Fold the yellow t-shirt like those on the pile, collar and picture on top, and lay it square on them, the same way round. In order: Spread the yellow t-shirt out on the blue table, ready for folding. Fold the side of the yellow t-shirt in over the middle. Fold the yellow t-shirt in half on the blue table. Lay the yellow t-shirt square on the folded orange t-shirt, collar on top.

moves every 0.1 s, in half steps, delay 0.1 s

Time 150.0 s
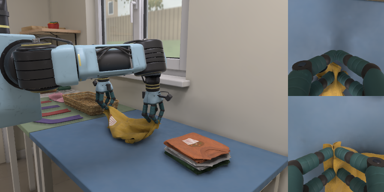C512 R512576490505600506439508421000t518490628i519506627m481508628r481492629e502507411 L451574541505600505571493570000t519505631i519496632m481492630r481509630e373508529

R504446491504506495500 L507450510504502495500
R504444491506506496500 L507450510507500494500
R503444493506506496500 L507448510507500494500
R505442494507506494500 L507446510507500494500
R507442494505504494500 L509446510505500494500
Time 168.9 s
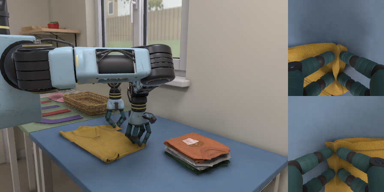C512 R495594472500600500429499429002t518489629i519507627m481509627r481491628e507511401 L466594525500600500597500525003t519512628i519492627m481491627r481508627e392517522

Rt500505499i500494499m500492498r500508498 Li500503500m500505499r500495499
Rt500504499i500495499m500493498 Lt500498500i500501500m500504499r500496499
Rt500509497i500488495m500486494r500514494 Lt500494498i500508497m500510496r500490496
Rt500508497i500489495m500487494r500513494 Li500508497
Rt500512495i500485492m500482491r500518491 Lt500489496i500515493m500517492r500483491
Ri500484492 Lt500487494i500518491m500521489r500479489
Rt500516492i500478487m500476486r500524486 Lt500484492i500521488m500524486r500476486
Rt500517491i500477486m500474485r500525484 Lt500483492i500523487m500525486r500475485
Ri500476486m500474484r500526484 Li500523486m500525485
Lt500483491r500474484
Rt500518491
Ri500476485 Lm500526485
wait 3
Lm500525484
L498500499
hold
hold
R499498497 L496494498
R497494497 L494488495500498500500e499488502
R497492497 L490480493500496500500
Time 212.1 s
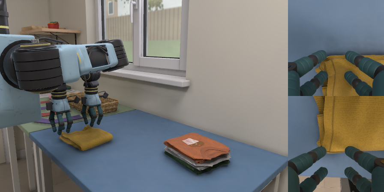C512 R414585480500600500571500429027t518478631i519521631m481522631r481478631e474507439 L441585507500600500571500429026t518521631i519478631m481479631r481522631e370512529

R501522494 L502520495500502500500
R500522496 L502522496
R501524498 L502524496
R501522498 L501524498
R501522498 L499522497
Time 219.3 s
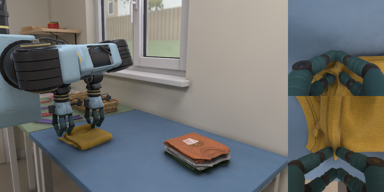C512 R418585476500600500571500429000t518490630i519507629m481506628r481496628e479505436 L445585503500600500571500429000t518505631i519495632m481493630r481510629e376512528

R526458472 L524458476
R529456469 L527454473500496500500
R532456468498498499500 L529454469
R533458466498496499500 L530456467
R533458466e533470465 L530458467500498500500
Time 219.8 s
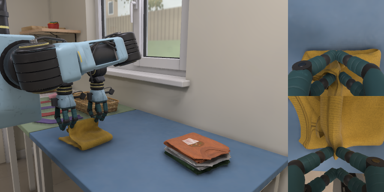C512 R424576471500600500572500430000t518490630i519507629m481506628r481496628e487500429 L451576498500600500572500431000t518505631i519495632m481493630r481510629e382509527

R533462465 L533462466
R536464464 L535464465
R537466462 L536464464
R538468464 L537466466
R534472467 L533470466
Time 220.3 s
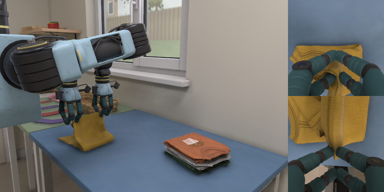C512 R431569464500600500573500431000t518490630i519507629m481506628r481496628e492495422 L457569492500600500573500431000t518505631i519495632m481493630r481510629e388506524

R525480474500498500500 L525480474500498500500
R514486484 L514488482
R502496495 L502496496
R493504506 L491504505
R485512513 L484512512
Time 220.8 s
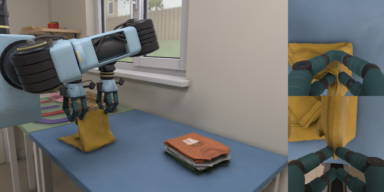C512 R436565459500600501573501432000t519490630i519507629m481506628r481496628e497493416 L462565487500600500573500432000t518505631i519495632m481493630r481510629e394505521

R480518515 L479518517
R479520517500498500500 L478520519500498500500
R479520517 L478520519
R479520517 L478520519
R480522515 L477520516
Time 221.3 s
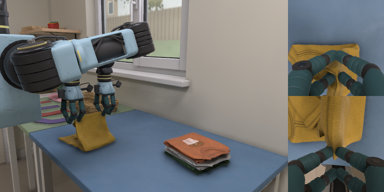C512 R432569463500600500574500433000t519490630i519507629m481506628r481496628e493496422 L458569491500600500574500433000t518505631i519495632m481493630r481510629e389507524

R480524515 L477522516
R480524515 L479524517
R479524517500498500500 L479526517
R479526517 L479526517500498500500
R480526515 L479526517
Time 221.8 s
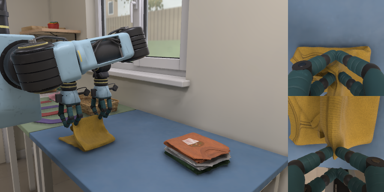C512 R428574467500600500574500433000t519490630i519507629m481506628r481496628e489499427 L454574495500600500574500433000t518505631i519495632m481493630r481510629e384509526

R481526513 L479526517
R483524514 L480524515
R483524514 L481524513
R483524514 L483524514
R484524512502498501500 L483524514
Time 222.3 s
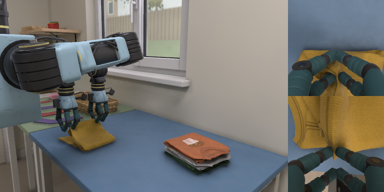C512 R424580471500600499574500433000t519490630i519507629m481506628r481496628e485502431 L450580499500600499574500433000t518505631i519495632m481493630r481510629e379511527

R484522511 L484522512502498501500
R487520510 L486520511
L491512505
R495506502 L496506500500500500500
hold
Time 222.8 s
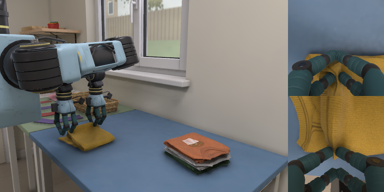C512 R422584473500600500575500434000t519490630i519507629m481506628r481496628e482505434 L447584502500600500575500434000t518505631i519495632m481493630r481510629e377513528

hold
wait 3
R498500499 L497498501
R497500503 L495498502
R493500506 L491500505e495490502
R490500507 L490500509e490492502
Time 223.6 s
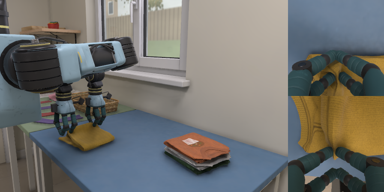C512 R421584474500600500575500434000t519490630i519507629m481506628r481496628e481505434 L446584503500600500575500434000t518505631i519495632m481493630r481510629e376512528

R490500507 L490500509
R491500505 L491498505
L495500502
Rm500476485 Lt500478487i500534476m500528482
Rt500512494i500482490m500484491r500515491 Lt500487492i500524484m500519489r500481491
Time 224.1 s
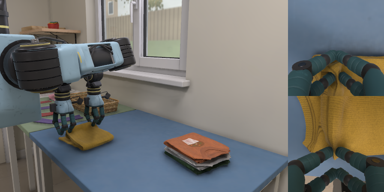C512 R419584476500600500575500434000t519490630i519507629m481506628r481496628e480505435 L445585504500600500575500434000t518505631i519495632m481493630r481510629e374512529

Rt500499499i500500498m500502499r500497499 Lt500504498i500502495m500500498r500498499
Rt500489501i500514502m500514503r500484503 L499498497t500513500i500485499m500486501r500510502
Rt500487502i500517503m500516503r500483503 Lt500515500i500482500m500484501r500512502
Rt500488502i500516503 Lm500484501r500514502
Rt500495501i500508501 Lm500492501r500507501
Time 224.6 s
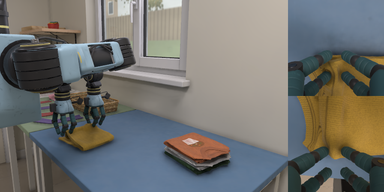C512 R419584476500600500575500434022t519480631i519518631m481517631r481483631e480505435 L445585504500600500575500434018t518518631i519484631m481482631r481518631e374512529

Rt500499500i500502500m500503500 Lm500498500r500502500
Rt500501500 Lt500501500
hold
Lm500501500
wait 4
R497498501 L497498501500498500500
R494498504500498500500 L494498504
R488498508 L488498508
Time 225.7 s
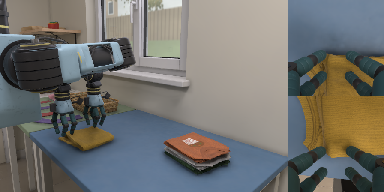C512 R419584476500600500575500434028t519478631i519522631m481522631r481478631e480506435 L444584505500600500575500434028t518522631i519478631m481478631r481523631e374512529

R484498511 L483498510
R482498512 L481498513
R482498512 L480498515500498500500
R484500511500498500500 L484498512
R488500508 L488498508
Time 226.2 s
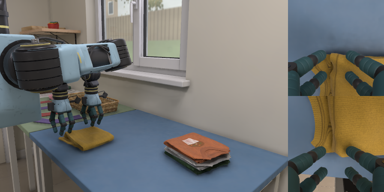C512 R416584479500600500576500435028t519478631i519522631m481522631r481478631e476506438 L440584508500600499576500435028t518522631i519478631m481478631r481523631e369512530

L492498503
hold
hold
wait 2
R498502499499502497500 L501502498499500497500
R497506501498502495500 L501506498498502495500
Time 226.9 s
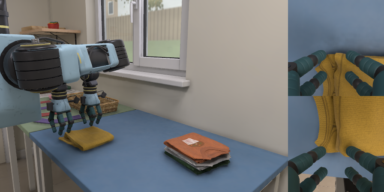C512 R415584480500600500576500435028t519478631i519522631m481522631r481478631e475507438 L439584508500600499576500435028t518522631i519478631m481478631r481523631e368512530

R497510503496504494500 L498512499496504494500
R494514504494504493500 L498514499494504493500
R497516503494504493500 L498516499494504493500
R497518501496504494500 L501516498496504494500
R498518499 L501518498
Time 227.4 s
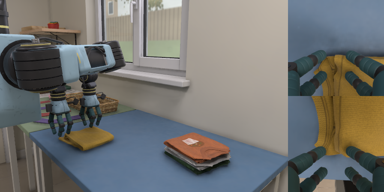C512 R414587480504600496574495433028t519478631i519522631m481522631r481478631e471508440 L439587509504600496574495433028t518522631i519478631m481478631r481523631e366513530

R498518499 L501518498
R499518497500500500500 L499518497
R501518498 L499518497
R501516498 L499516497500500500500
R501514498 L499516497
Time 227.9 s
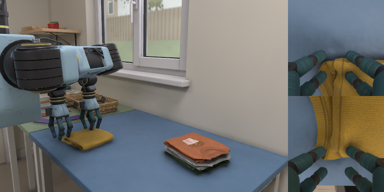C512 R414591481505600495573493433028t519478631i519522631m481522631r481478631e469510441 L439591509505600495573493433028t518522631i519478631m481478631r481523631e365515530

R501512498 L501514498
R499512497 L501510498
L499508497
Rt500502500m500499500r500501500 Li500502499
R502506496t500501500i500498501 L501504498500500500500t500496499i500507498m500506499r500495499
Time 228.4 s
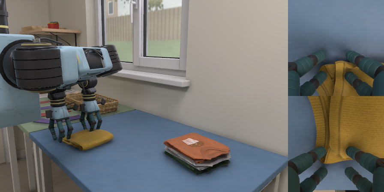C512 R414593481506600495573493432028t519478631i519522631m481522631r481478631e468511441 L440593508506600495573492433028t518522631i519478631m481478631r481522630e366516530

Rt500502500i500497501m500498500r500502500 L501504498t500498500i500502500m500503500r500498501
R502504495498500499500t500505498i500493499m500493498r500508498 L502504496500500500500t500496499i500507498m500507498r500494499
R502504495t500511496i500486496m500485495r500515495 L502504496t500498501i500500501m500501501r500498501
R502506495t500515494i500478492m500478491r500522491 L502504496501500498500t500498500i500504499m500504499r500497500
R502504496t500515494i500477490m500478490r500522490 L502504496499500497500t500493498i500511496m500511496r500489497
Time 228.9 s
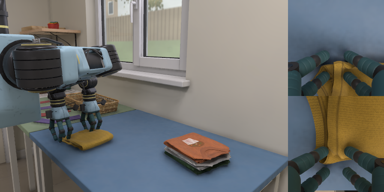C512 R414593480507600495573491432014t519486629i519516629m481513629r481488629e468511441 L440593508506600494574491433019t518518631i519483630m481483630r481519630e366516530

R502504495497500501500t500510497i500483493m500485494r500515494 L502504496t500499500i500500501m500501500r500498501
R502502495t500506499i500490496m500491497r500509496 L502504496t500497499i500503499m500504499r500497499
R502502495496500498500t500505499i500491497m500492497r500508497 L502502496501500498500t500493498i500510497m500510497r500489497
R502502495 L502502496499500497500t500499501i500499501m500500502r500499502
R502502495497500497500 L502502496t500502501i500496502m500496502r500504502
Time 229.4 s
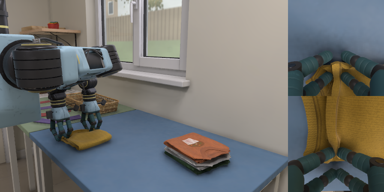C512 R415593480507600493573490432000t519492628i519508627m481506627r481494627e469511441 L441593508508599493573490433008t518513629i519489629m481488629r481515629e366517530

R502502495t500507498i500488495m500489495r500511495 L502502496499500497500t500499500i500501500m500502500r500497500
R504502495497500497500t500511496i500484492m500485492r500516492 L504504495499500497500t500499501i500498502m500499502r500500502
R505502494497500497500t500513494i500480489m500481489r500519489 L504504495497500497500t500497501i500501501m500501501
R505502494495500496500t500515492i500477487m500479487r500522487 L504502495497500497500r500500502
R504502495495500496500 L502504496497500497500t501500500i500501500m500501500r500502501
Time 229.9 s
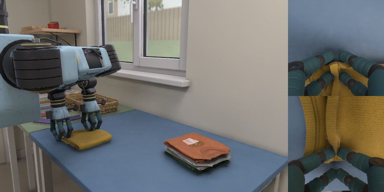C512 R415593479510599492573487433000t519492628i519508628m481506627r481495627e467511442 L441593507510599491573487433006t518511631i519489631m481488631r481511630e365517530

Rt500515493m500479488r500521487 L502504496497500497500t500496498i500507497m500507497r500495498
R502502496 Lt500499500i500501500m500501500r500499501
L502504496t500497499i500503499m500504499r500498500
Rm500478487 Lt500498501i500501502m500498501r500499502
Rt500516492i500476486m500478486r500522486 Lt500497501i500502501r500498501
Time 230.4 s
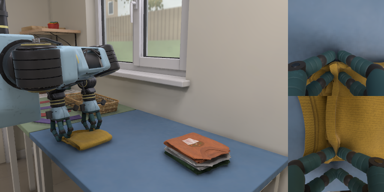C512 R416593479512599490573484433000t519492628i519509628m481505628r481495627e467511442 L441593507511599489573484433000t519508630i519492630m481489630r481510630e364517530

Lt500497501i500503501r500497501
Rm500477486 Lt500496500i500505500r500496500
Lt500494500i500505500
Li500506499r500501500
Lt500496498i500507497m500504499r500496499
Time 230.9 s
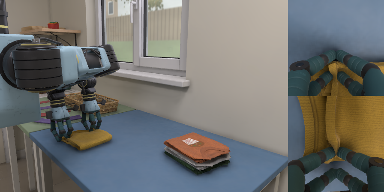C512 R416593479512599490573485433000t519492628i519509628m481505628r481495628e467511442 L442593507511599489573484433000t519505633i519493633m481487631r481509631e364517530

Ri500475486 Lt500488493i500520490m500517493r500484493
Lt500480488i500530481m500527486r500473485
Lt500477486i500535476m500532481r500468480
Lt500477486m500531481
Rr500523485 Li500534476
Lt500478486r500470480
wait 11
R503496493499500502500 L502498495502500501500
R507490490 L506492492
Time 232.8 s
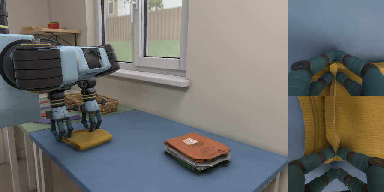C512 R416593479512599490573485433000t519492629i519508628m481505628r481495628e467511442 L442593507511599489573484433000t519504631i519494632m481490630r481506630e364517530

R509486489501500503500 L509486491504502502500
R509484491 L509484489
R506484492 L507484490
R503486493t500517491i500475485 L503486493m500530481
R500490496 L500490496t500484491i500526483m500524487r500477487
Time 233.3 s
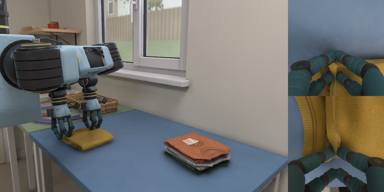C512 R417590477511599490573486433000t519492629i519508628m481505628r481495628e470509441 L443590505511599490573486433000t519504631i519494632m481490630r481506630e366516530

R499494497t500515493i500478488m500480488r500520488 L499492497t500498497i500509494m500510496r500493496
R498496499502502501500t500511495i500484492m500486492r500515492 Lt500507500i500495499m500499501r500504501
R498496499t500509496i500486493m500488494r500512494 L498496499t500508500i500494499m500498501r500506501
R497496501t500505498i500491496m500493497r500508497 L498496499t500509501i500491500m500494501r500510501
R497496503500500500500t500497501i500502500m500504501r500496501 L496496500r500509500
